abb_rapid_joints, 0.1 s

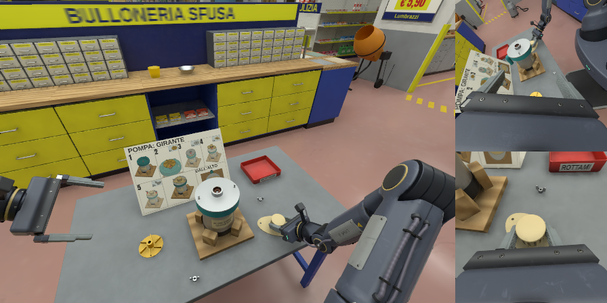R joints 44 38 2 120 113 36 1, 465 -340 28, 75 27 -60, 34 -94 0, 55. L joints 23 10 4 93 38 86 42, 424 210 349, 8 -86 -51, -90 15 -40, 110. Torso joints 460. Camera 56 -23 739, 78 -20 -60, -26 -97 0
T_ROB_R: MoveAbsJ [44.5,38.0,1.8,120.2,113.0,35.6,1.3], vmax, fine, tool0;
T_ROB_R: g_MoveTo 55.0;
T_ROB_L: MoveAbsJ [22.8,10.2,4.5,93.5,38.0,86.1,42.4], vmax, fine, tool0;
T_ROB_L: g_MoveTo 110.0;
Set_torso [459.9];

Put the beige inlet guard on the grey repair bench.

T_ROB_R: MoveAbsJ [44.6,38.1,1.8,120.2,112.9,35.7,1.3], vmax, fine, tool0;
T_ROB_R: g_MoveTo 73.0;
